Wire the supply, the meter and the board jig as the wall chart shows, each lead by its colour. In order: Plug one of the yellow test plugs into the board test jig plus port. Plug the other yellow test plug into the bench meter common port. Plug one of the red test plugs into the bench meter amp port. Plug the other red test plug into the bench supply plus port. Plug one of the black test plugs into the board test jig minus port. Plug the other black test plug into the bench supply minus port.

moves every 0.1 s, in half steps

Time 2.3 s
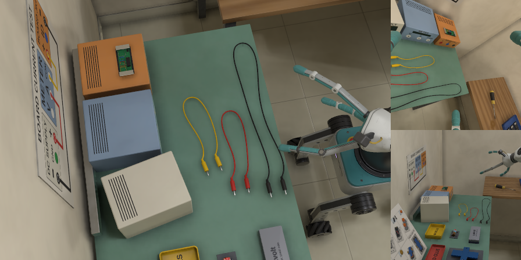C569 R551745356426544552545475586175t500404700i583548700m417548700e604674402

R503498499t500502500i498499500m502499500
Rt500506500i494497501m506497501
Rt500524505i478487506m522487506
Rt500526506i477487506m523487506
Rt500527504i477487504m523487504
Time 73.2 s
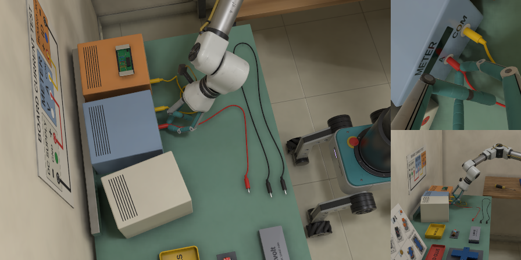C569 R474827382443582488580558517040t500553655i507510700m493511701e545738468

R484496496
hold
hold
hold
R498502499
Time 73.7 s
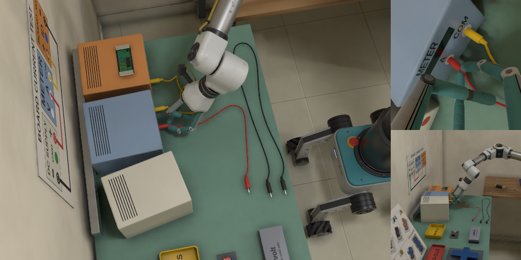C569 R473826382444582488580558517041t500553655i507512700m493512701e545738468

R506506500
R514508503
R518508504
R514506503
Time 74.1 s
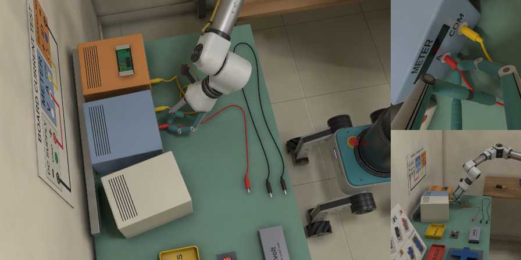C569 R475828382443581488579558517034t500553655i506505699m492505700e546738469

Ri486496495
Ri487497495m514496495
R504500499m513496495
Ri488497496m513496496
Ri488497496m513496496
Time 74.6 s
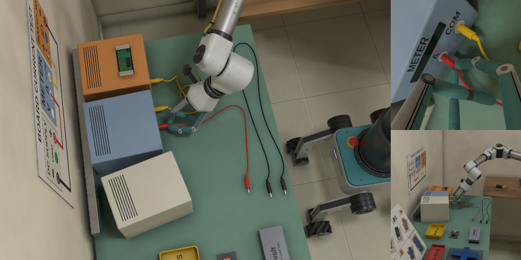C569 R476828382443581488579559517032t500553655i506500699m492501700e546738470

Ri488497496m513496496
Ri509505500m493504500
Ri507505498m492505499
Ri506505498m494505498
Ri505504501m496504500
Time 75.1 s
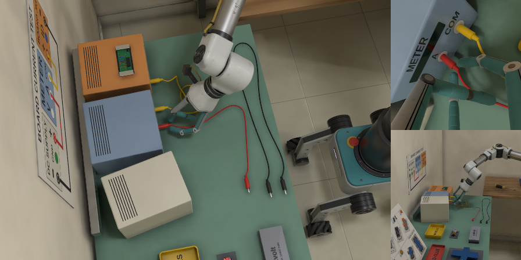C569 R476828382443581488579559517042t500553655i512505697m485505699e546738470

Ri502503502m500502500
Ri500502502m502502501
hold
hold
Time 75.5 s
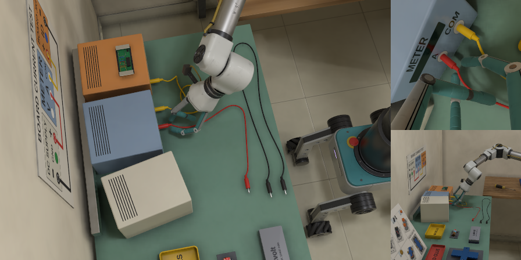C569 R476828382443581488579559517044t500553655i514508699m486507699e546738470

hold
hold
R506486500500496500500
R510474502500490500500
R518460502499482502500e514478533
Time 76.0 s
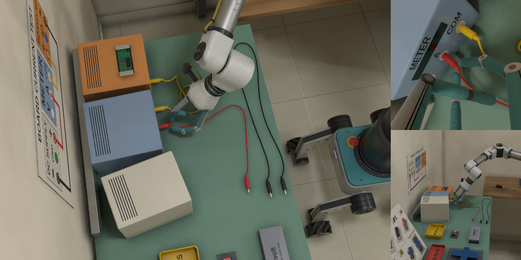C569 R477826383443581486579559519044t500553655i514508699m486508700e546738471

R527454501499474502500e517476540
R538456495499466502500e519486547
R546464489499460502500e520496552
R553476483499456502500e520502552
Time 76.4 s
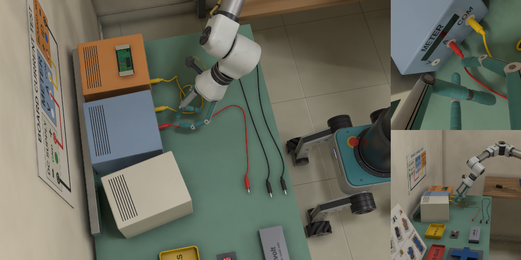C569 R483820381446580475573560534044t500553655i514508699m486508700e549734478

R557488478499454504500
R558494474497454503500
R558498474497454503500
R559500472497454503500
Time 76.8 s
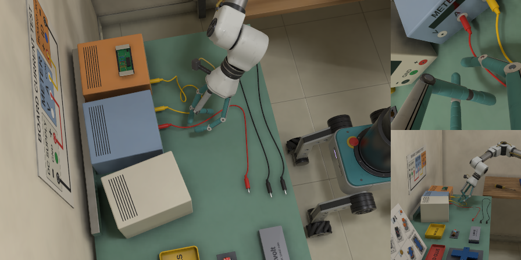C569 R492819376453579461560562551044t500553655i514508699m486508700e552736485

R559502472497452503500
R559502472497452503500
R557500472495452502500
R557500472495452502500e509530527
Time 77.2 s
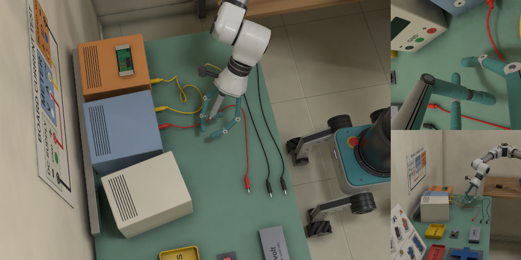C569 R503819371464577448543563564044t500553655i514508699m486508700e554740490

R557500472495452502500
R557500472495452502500
R557500472495454502500
R554500473495454502500
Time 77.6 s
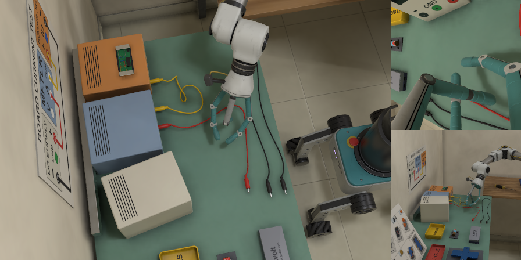C569 R513820366479576438524565572044t500553655i514508699m486508700e555745493

R555500471496454501500
R552502468496454501500
R548504466496454501500
R539510463496458501500
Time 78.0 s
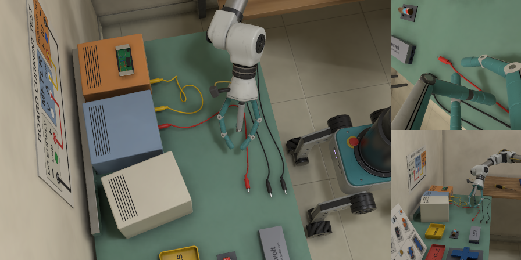C569 R522820361495574433505567574044t500553655i514508699m486508700e554753493

R527514461496464501500
R515518459497470501500
R506520460497476501500
R501520467500482500500
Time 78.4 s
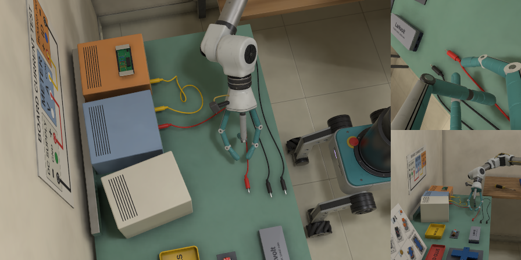C569 R525823354507573432492568573044t500553655i514508699m486508700e551760487

R499516472500486500500
R500508483
R502504490
hold
